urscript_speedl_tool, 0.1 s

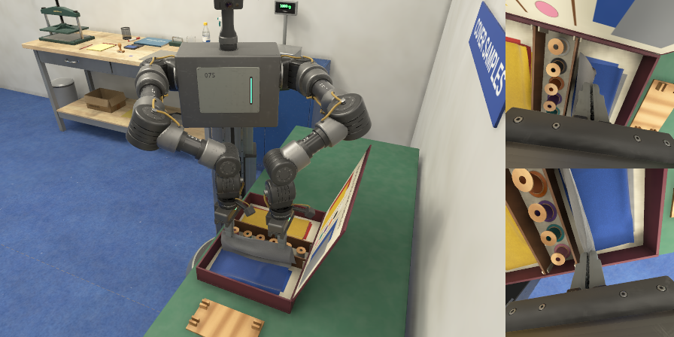R -74 836 870, 0 100 0, -39 0 -92, 2. L 96 815 795, 8 100 -3, -39 0 -92, 2. Base. Camera 1752, 0 56 83, 100 0 0

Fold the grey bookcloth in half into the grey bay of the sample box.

speedl(in_tool([-0.003, 0.046, 0.012, 0.00, 0.00, 0.00]), a=5) # right
rq_move(245) # right
speedl(in_tool([-0.003, 0.045, 0.021, 0.00, 0.00, 0.00]), a=5) # left
rq_move(249) # left
set_base([0.000, 0.000, 0.00])
